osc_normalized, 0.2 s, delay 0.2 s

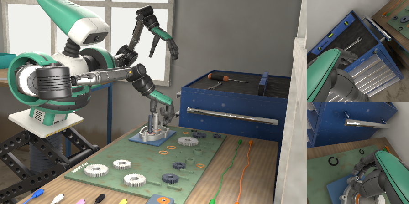R 514 12 52, 2 5 -100, 79 61 5, 10, tips 15 34 124, 24 59 125, 6 60 125, -10 40 63, -22 40 56. L 379 330 266, 0 0 -100, -100 0 0, 96, tips 15 12 123, 21 -106 124, 4 -106 125, -13 -107 122, -28 -104 102. Base. Camera 963 -1169 422, -37 90 -23, 92 39 5

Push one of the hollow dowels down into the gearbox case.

[-0.004, 0.002, 0.061, 0.000, 0.000, 0.000, 0.68, 0.000, 0.000, 0.000, 0.000, 0.000, 0.000, 0.000, 0.000, 0.000, 0.000, 0.000, 0.000, 0.000, 0.000, 0.000, 0.000, 0.000, 0.000, 0.000, 0.000, 0.000, -1.00, 0.000, 0.000, 0.000, 0.000, 0.000, 0.000, 0.000, 0.000, 0.000, 0.000, 0.000, 0.000, 0.000, 0.000, 0.000, 0.000, 0.000, 0.000]
